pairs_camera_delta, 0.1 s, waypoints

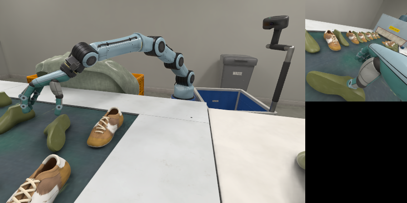R -408 32 624, -15 98 9, -94 -12 -31, 80, tips 18 7 148, 25 105 149, 5 105 149, -15 105 145, -33 107 130. Camera 363, 2 -93 -37

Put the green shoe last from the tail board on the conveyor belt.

position x=-5 y=+17 z=-15 rotation rx=+2.1 ry=-4.4 rz=-1.1 grip=-1 thumb thumb_x=+0 thumb_y=+0 thumb_z=+0 index index_x=+0 index_y=+0 index_z=+0 middle middle_x=+0 middle_y=-1 middle_z=+1 ring ring_x=+0 ring_y=+0 ring_z=+0 little little_x=+0 little_y=+0 little_z=+0
